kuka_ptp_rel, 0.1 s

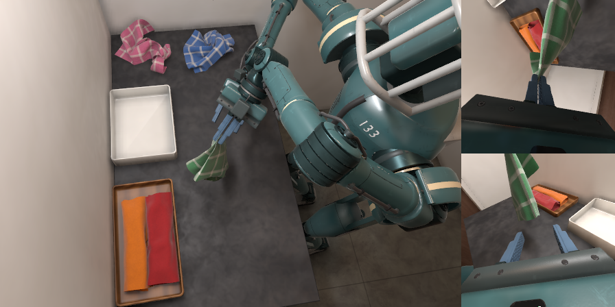R joints 36 77 -65 135 41 -13 17, 391 -133 144, 55 74 -40, 82 -56 8, 60. L joints 129 -9 -110 97 -88 98 -27, 430 -16 292, 60 47 -65, -75 61 -25, 4. Torso joints 325. Camera 511 372 1063, -12 -40 -91, -99 15 6

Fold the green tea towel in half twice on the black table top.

R: PTP_REL {A1 -4.78, A2 -2.09, A3 4.28, A4 0.67, A5 -6.42, A6 -2.37, A7 4.89}
L: PTP_REL {A1 0.43, A2 -0.35, A3 -0.69, A4 0.41, A5 -1.71, A6 -0.37, A7 -1.25}
L: GRIP(0.0)
